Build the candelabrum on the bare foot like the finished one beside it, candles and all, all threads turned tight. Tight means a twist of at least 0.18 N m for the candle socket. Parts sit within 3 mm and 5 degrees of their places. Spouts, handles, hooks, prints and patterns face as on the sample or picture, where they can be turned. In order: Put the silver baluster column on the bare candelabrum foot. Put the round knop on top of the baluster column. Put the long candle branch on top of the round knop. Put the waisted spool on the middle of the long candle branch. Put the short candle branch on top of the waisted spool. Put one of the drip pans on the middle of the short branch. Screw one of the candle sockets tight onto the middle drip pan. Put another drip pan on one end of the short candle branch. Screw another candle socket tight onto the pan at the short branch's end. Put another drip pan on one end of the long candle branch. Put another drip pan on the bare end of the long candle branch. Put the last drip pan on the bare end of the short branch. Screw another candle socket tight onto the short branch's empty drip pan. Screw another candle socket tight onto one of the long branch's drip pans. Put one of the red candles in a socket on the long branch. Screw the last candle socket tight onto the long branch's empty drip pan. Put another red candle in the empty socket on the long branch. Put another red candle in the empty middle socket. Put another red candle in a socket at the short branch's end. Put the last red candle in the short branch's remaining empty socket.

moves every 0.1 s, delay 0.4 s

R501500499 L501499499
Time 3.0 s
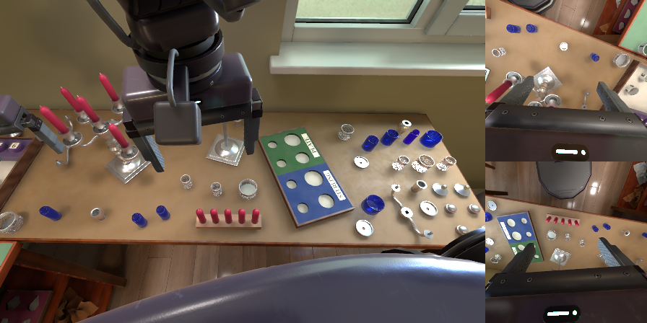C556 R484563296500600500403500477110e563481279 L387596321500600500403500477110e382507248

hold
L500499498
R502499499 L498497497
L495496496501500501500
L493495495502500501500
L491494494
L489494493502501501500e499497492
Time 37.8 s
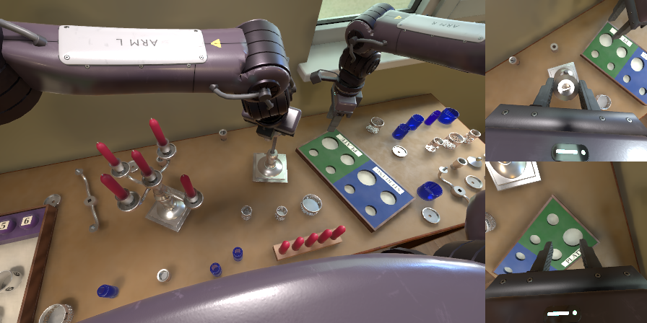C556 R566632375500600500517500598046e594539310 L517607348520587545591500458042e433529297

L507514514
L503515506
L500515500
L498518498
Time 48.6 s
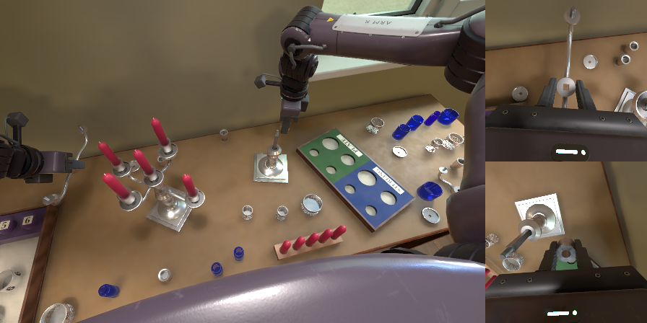C556 R534627367500600501516499599028e584536316 L387622338506587549599500489033e366545232

R543513525 L549464518500532500500
R529507523 L552467516500532499500
R515502514 L555472512500532499500e525477544
L557477510501532500500e531477545
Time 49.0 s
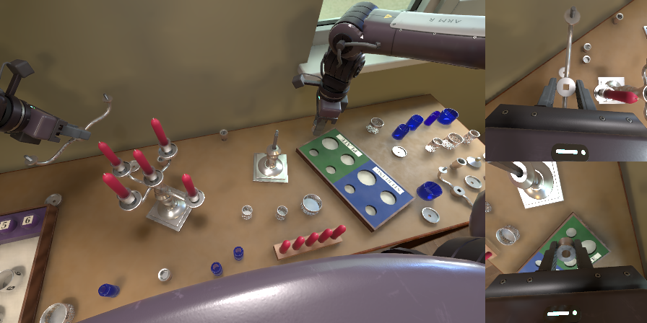C556 R558629369500600500517500598028e595536309 L403601347528587541582500443033e369536245

L559482508501532500500e536480545
L560488507500532500500
L560493506500531500500
L561497505500528500500
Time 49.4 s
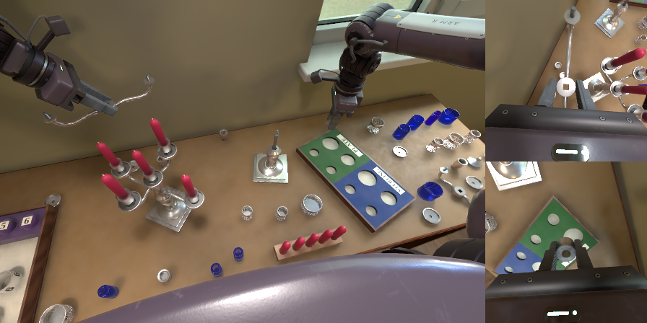C556 R567632375500600500517500599028e594537310 L428589353544587522545500411033e379526262

L561501504501517499500
L560505502
L558509500500500500500
L558512498
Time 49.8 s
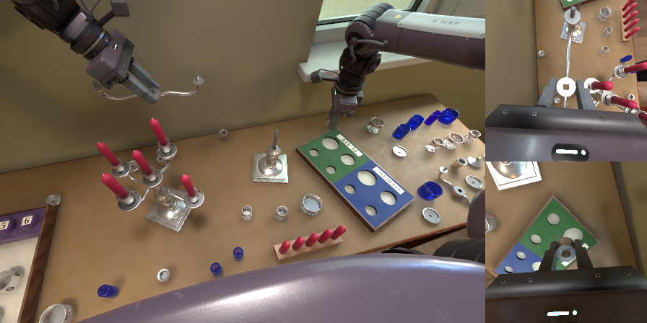C556 R566632375500600500517500598028e594537310 L455586356549587499500500400033e399519280

L558516497
L557519496
L554523492
L550526490
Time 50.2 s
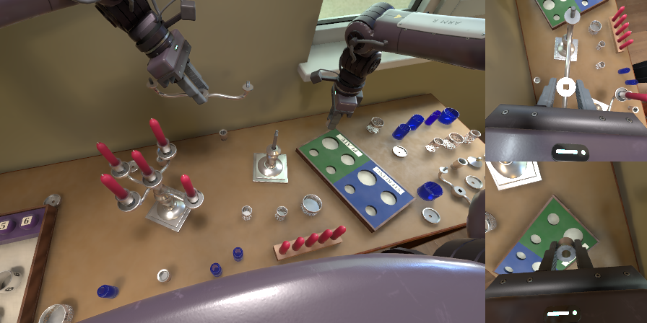C556 R566631375500600500517500598028e594537310 L481590357549587497494499400033e412523289

L541524489
L531520490
L516511493
L504503496
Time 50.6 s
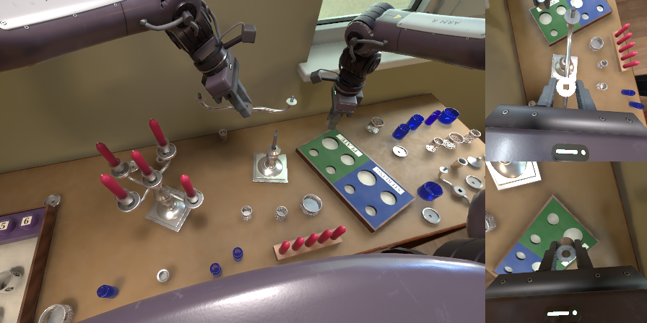C556 R566632375500600500517500598028e593537310 L506601354549587497495499400033e424529295

hold
hold
hold
hold
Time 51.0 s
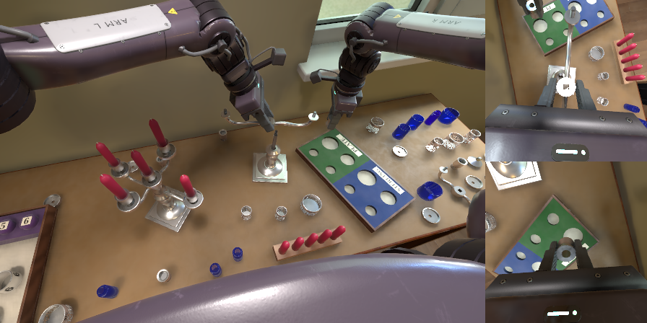C556 R566632375500600500517500598028e593537310 L515606352549587497495500400033e428533297

R499499499 L498499498
R498499499 L497499498
hold
R498498498
hold
